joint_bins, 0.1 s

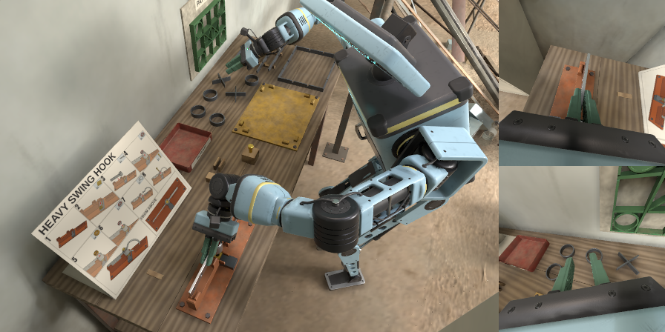R joints 97 93 -74 130 -139 49 61, 514 -440 168, 81 -7 -58, -8 -100 0, 30. L joints 128 31 -116 83 -121 88 116, 655 330 105, 35 62 -71, 87 -50 -1, 6. Torso joints 383. Base. Camera 604 755 1001, -9 -63 -77, -99 14 1

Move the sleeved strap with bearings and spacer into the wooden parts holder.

128 128 128 128 128 128 128 69 127 125 129 117 128 118 114 1 128 128 128 128
